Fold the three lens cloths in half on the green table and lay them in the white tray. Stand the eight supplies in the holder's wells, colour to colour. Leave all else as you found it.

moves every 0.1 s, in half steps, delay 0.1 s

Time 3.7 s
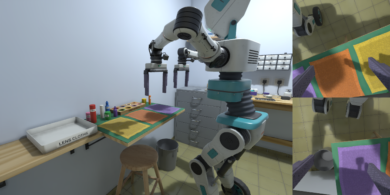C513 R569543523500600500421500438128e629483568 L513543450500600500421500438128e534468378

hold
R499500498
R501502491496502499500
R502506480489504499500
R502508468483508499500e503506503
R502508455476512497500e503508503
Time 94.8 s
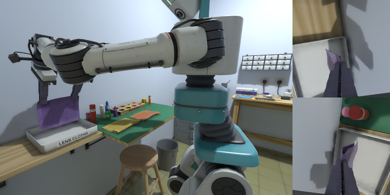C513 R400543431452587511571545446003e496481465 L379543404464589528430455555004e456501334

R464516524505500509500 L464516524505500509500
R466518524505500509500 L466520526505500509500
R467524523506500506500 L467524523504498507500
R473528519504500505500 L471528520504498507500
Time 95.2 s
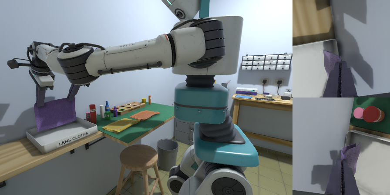C513 R392547437447583515568552448003e495486460 L371547410459585532433448552004e456502342

R483530512504500505500 L481530512504500505500
R493530504 L493530504
R503526497 L505524496
R510520493 L512522492
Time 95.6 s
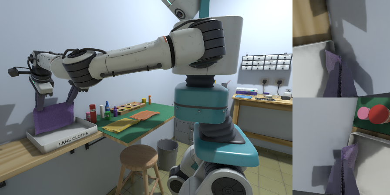C513 R389553438445582516566554449003e494490459 L368553412457584533434446552004e457505344

R513518489 L513518489
R517520486 L515518487
R517518488499500498500e501492508 L517516486499500498500
R519516488497500497500 L519516486499500496500
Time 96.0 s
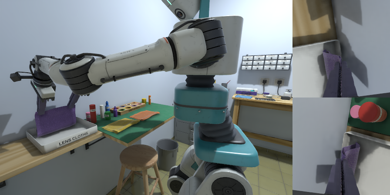C513 R392557436445582516566555449003e494491461 L371557409457584533434446552004e457508339

R517510486497500497500 L517512488499500496500
R515510489 L515512489
R511506490499500496500 L511508490497500499500
R506502494 L508502493
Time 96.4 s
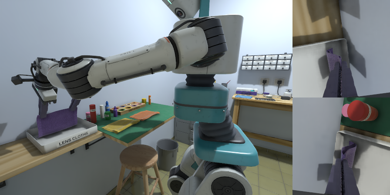C513 R396560434447583515567552448003e495490462 L375560407458585532433448552004e458510335

R503502497 L503500497499500498500
hold
hold
hold
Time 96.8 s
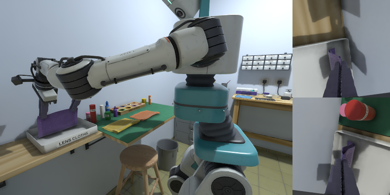C513 R396560433448584515568551448003e495490462 L376560406459586531432449552004e458510334

hold
R503500497 L504502499
R508502493497500499500 L509504495497500499500
R514506491497500497500 L513506489497500497500
R515508489497500497500 L517508486497500497500
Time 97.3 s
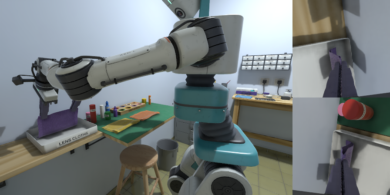C513 R398561432448584514568550447003e495490463 L377561405460586530432450553004e458511334

R519512486497500497500 L519514486499500496500
R520516483496500495500 L520518483496500495500e502502479
R522520483e499502503 L520518483496502495500
R520520485499500496500 L518518484
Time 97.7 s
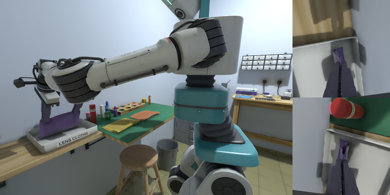C513 R403564428451586512570547446003e495491464 L382564401463588528430453554004e459512329

R517520486 L519522486499500496500
R517526486497500497500 L515524489
R515526489 L513524489497500499500
R513524489 L515526489497500499500
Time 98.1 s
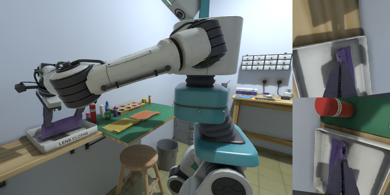C513 R406569426453587510571545445003e495492464 L385568399464589528430455555004e460513326

R513524489499500498500 L513526489499500498500
R513526489 L513526489499500498500
R513526489499500498500 L513526489499500498500
R515526489 L513524489499500498500
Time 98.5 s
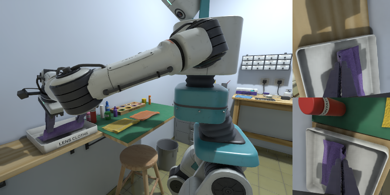C513 R409575423454588510571544445003e495495464 L388575396465590527429456555004e462517322

R513524489497500499500 L513526487
R513524489 L513526489497500499500
R512524492499500498500 L512522492
R510520493e500502494 L510518493
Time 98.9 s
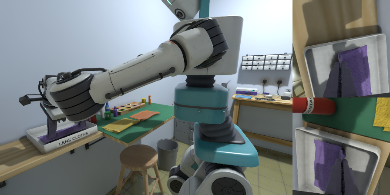C513 R412580421454588509571543445003e495497464 L391579394466590526429457556004e463518320

R506512494 L506514494
R503508497 L503510497
hold
hold
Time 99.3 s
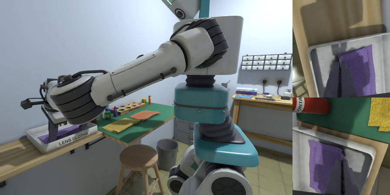C513 R413582420455589509572543445003e495498463 L392582393466590526429457556004e464520319

hold
R500500500500500500523 L502500499500500500523
hold
hold
hold
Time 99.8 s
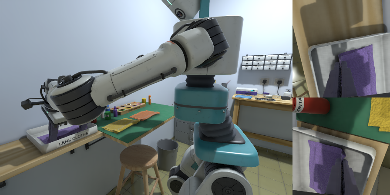C513 R413582420454589509572543445003e495498463 L392582393466590526429457556004e464520319

hold
hold
hold
hold
R503500497497500499500 L503500497499500498500
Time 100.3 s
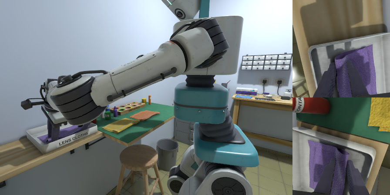C513 R413582420455589509572542445026e495498463 L392582393466590526429457556027e464520319

R508498493497500497500 L506498494497500497500
R512496492496500493500 L510496491496500493500
R513494489495500491500 L513494489495500491500
R510484493493500492500 L510484493493500492500
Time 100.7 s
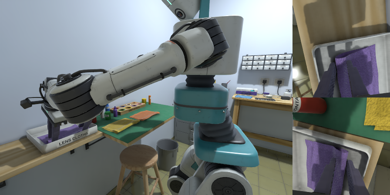C513 R415582419458590507573538443026e495498464 L394582392470592524427461557027e464519319

R504474494494500494500 L505472496494500494500
R502470499496500495500 L502470499496500495500
R502474499 L502476499
R500482500 L500482500
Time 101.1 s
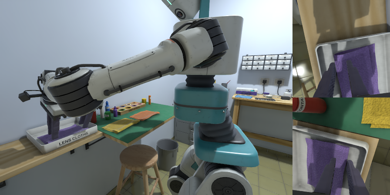C513 R416576418462592504575533442026e495496465 L395576391474594521426466558027e462516320

R500488500 L500488500499500498500
L500494500
hold
L500500500
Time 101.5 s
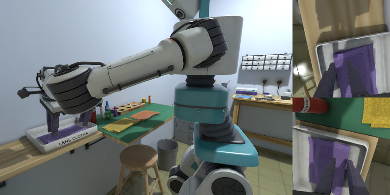C513 R416574418462592504575533442026e495494465 L395574391474595520425467558027e462515321

hold
R498500501500500500495 L498500501500500500495
R493500504 L493500504501500502500
R489500510501500502500 L489500510
R480502517503500503500 L480502517501500504500
R473504521504500505495 L473506521504500505495
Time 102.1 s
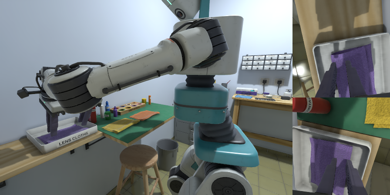C513 R414574419461592504574534442021e495495465 L393574392474594521426466558022e461515322

R469506522504500507500 L470508524506500506500
R466508526506500506495 L466510526505500509495
R466510526506500506500 L466512526504500507500
R466512526504500507497 L466514526504500507497
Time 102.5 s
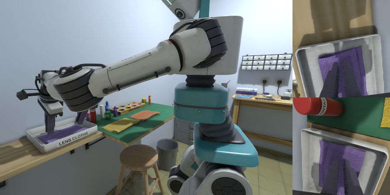C513 R407576425457590507573539444012e495497463 L386576398469592524427461557012e461516328

R465516528504500507500 L467516527506500506500
R466522526504500507497 L467522527506500506497
R473522521504500507500 L473522521504498507500
R481520514504500507500 L481520514504498507500
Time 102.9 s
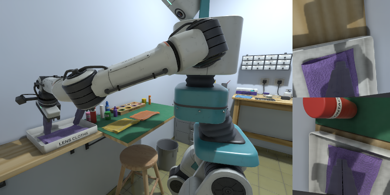C513 R400580430453588510571544445000e495501459 L379580403465590528429456555000e460517336

R492516507 L490516507
R497514503 L497512503
R498510501 L500508500
R499506498 L499508498
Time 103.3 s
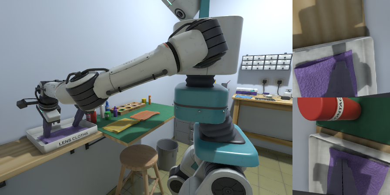C513 R398583432451586512570547446000e495504457 L377584405463588529430453554000e461518338

R500504500
R500504500 L501502502
hold
hold
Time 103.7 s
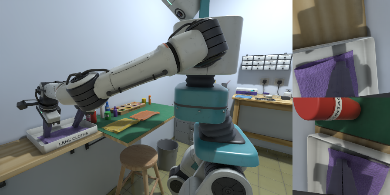C513 R398584432451586512570547446000e496505456 L377585405463588529430453554000e461519338

hold
R500500500 L498500501
R497500503 L496500501
R496500506503500501500 L495500504501500502500
R493500504 L493500504
R493500504 L494500506
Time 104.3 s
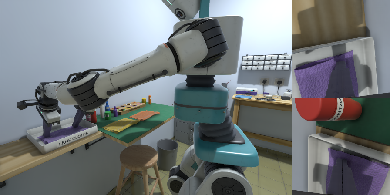C513 R397584432451586512570547446000e496505456 L377585405462588529430453554000e461519339

R494502506 L492500507503500501500
R494502506501500502500 L494500506
hold
R498500501 L498500501
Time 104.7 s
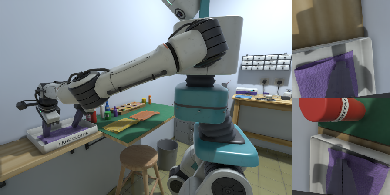C513 R396584433450586513569548446000e496506454 L375585406462587530431452553000e461519341

hold
L498500501
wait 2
R499500503 L498500501
R495500504 L497500503
R494500506501500502500 L494500506501500502500
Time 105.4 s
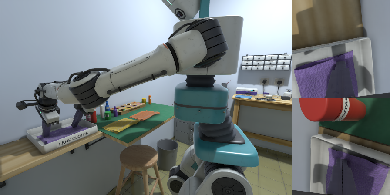C513 R396584433450586513569549446000e496506454 L375585407462587530431451553000e461518342

R491500505499498504500 L492500507
R490500507499498504500 L492500507501500504500
R489500510501498504500 L490500509
R489500510501498504500 L488502508503500501500
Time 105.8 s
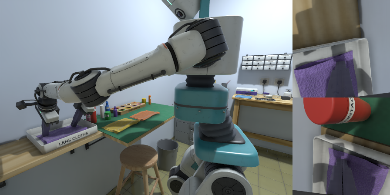C513 R394584435448584512568550447000e496506454 L373584408460587530431450553000e461518344

R489500510 L489500510503500503500
R489500510499500504500 L489500510
R488500508 L488500508501500502500
R490500507499498504500 L490500507503500501500
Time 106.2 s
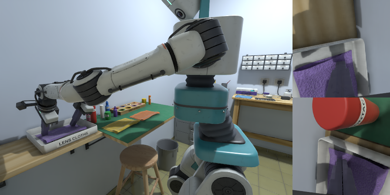C513 R391584437445583512567552448000e496508454 L370585410459585532432448552000e461517349

R491500505 L492500507503500503500
R493500504 L493498504
R497500503501500502500 L495500504
hold
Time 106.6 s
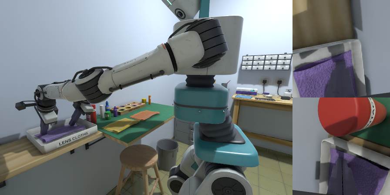C513 R389584438444582511567553448000e496508453 L369585411457584533433446551000e461517350

R499500503
hold
hold
R498500501 L498500501
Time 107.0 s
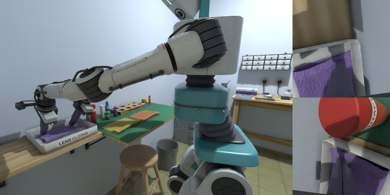C513 R389584439443581511567554448000e496508454 L368584412457584533433446551000e461516351

R496500501 L497500503
R493500504501498502500 L494500506501500502500
R492500507501498504500 L492500507
R490500509 L492500507503500501500
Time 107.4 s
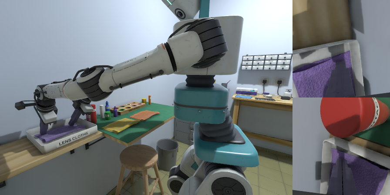C513 R388584439443581511567554449000e496509453 L368584412457584533434446551000e461516353

R492500507501500502500 L492500507
R493500504501500502500 L493500504501500502500
R495500504 L495498504
L498500501501500502500
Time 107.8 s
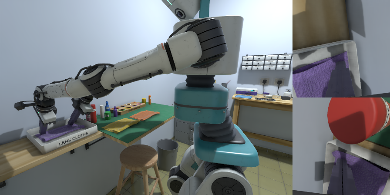C513 R387584441441580511566556449000e497510450 L366584414456583534434444551000e461514358

hold
hold
hold
R502500499
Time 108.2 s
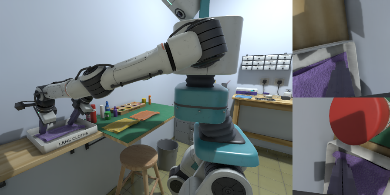C513 R386584441441580511566556449000e497510450 L366584414456583534435444551000e461515357

R505500496 L504500499499500498500
R507500496499500498500 L505500496
R508502493 L506502494497500499500
R511502490501502496500 L510502491497500497500
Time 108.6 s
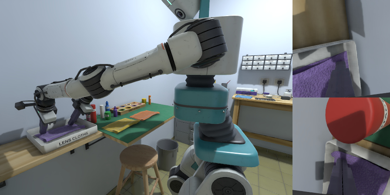C513 R388584440442580511566555449000e496509453 L366584413456583534434445551000e461515355

R514500491500502494500 L510500493
R515500487 L510500493497500497500
R514502491499502496500e494488508 L510502491
R513502489498502494500 L511500494499500496500
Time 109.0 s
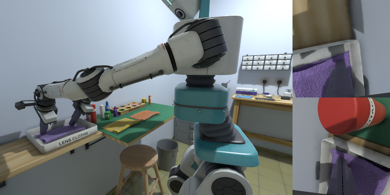C513 R390584438444582512567553448000e496508454 L368584411458585532433447552000e461516352

R515500487500502494500 L511502490499500496500
R515500487501502496500 L510500493497500497500
R513502489501502496500 L512502492497500497500
R512502492 L508500493
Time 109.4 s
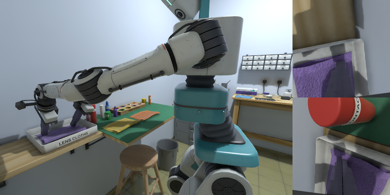C513 R393584435447584513568551447000e496506454 L371585410460586531432450553000e461517348

R510502491499500496500 L506502492499500498500
R506500494499500496500 L505500496
R505500496 L504500499499500498500
L502500499
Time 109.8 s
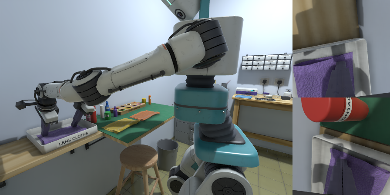C513 R395584434449585513569549447000e496505454 L372585409461587530431450553000e461518346

hold
hold
hold
R507488496499500496500 L506488494497500497500
R513474489496500495500 L513474489496500495500e492484482
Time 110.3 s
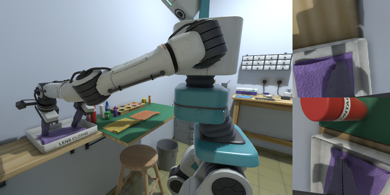C513 R396584433450585513569549447000e496505454 L373585409461587530431451553000e461518346

R515468487496500495500 L515468487496500495500
R516472491496500495500 L515472489496500495500
R510482493497500497500 L510484493
hold
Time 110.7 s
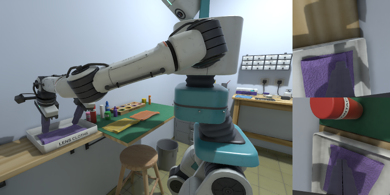C513 R399578431453588510571544445000e495500459 L376578406465589527429455555000e459514342

L500500500
hold
R501500497500500500532 L502498499499502498532
R508498491497502497500 L508498493497502497500
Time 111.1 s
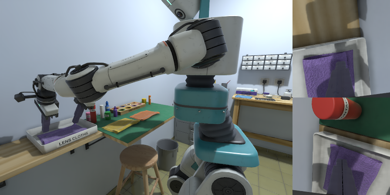C513 R399578431453588510571544445000e495500459 L376578406465590527429456555000e459514342

R517496482494504494500 L518496484494502494500
R529496472490504489500 L529496472492506488500
R536496468486506483500 L537496465490508482500
R539498464485508480500 L538500462486508477500
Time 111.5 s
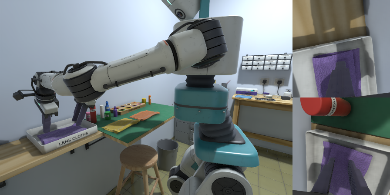C513 R404577426459591506572536441032e495499459 L381577401472593524428463559000e459514339

R537502465483508480500 L537502465484508478500
R529512474484506482500 L530510476485508480500
R520518485487504485500 L522518483489504485500
R513528489490502489500 L516526491492502488500
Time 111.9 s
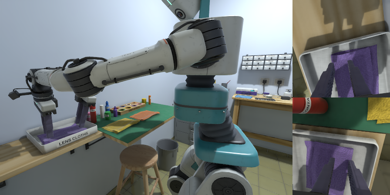C513 R411579420474596496573517433032e495501456 L388579395489598514427482566032e458511343

R508532493493500492500 L508532493493500492500
R505528496 L504528499494500496500
R501520502 L502520499
R498514501 L499512498
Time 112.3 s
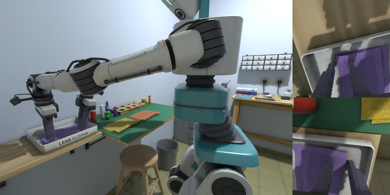C513 R412584419477597493573512433032e495505453 L390585394493599511427488567032e459511349

R499510498 L499510498
hold
hold
L499500503
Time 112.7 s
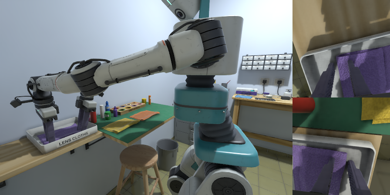C513 R413586419477597493573512433032e496505453 L390586394493599511427488567032e459511349

hold
hold
hold
hold
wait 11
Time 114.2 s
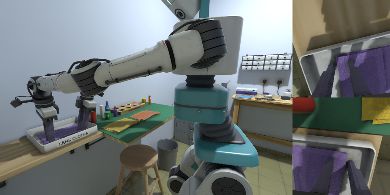C513 R412586419477597493573512433032e496505453 L390586394493599511427488567032e459511349

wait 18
R500500500500500500491 L499500498500500500491
hold
L500500500
hold
hold
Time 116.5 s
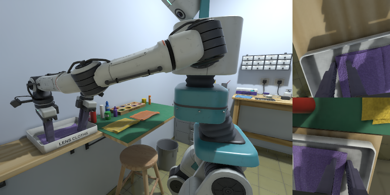C513 R412586419477597493573512433023e496505453 L390586394493599511427488567023e459511349

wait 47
R500500500500500500490 L500500500500500500490
hold
hold
hold
hold
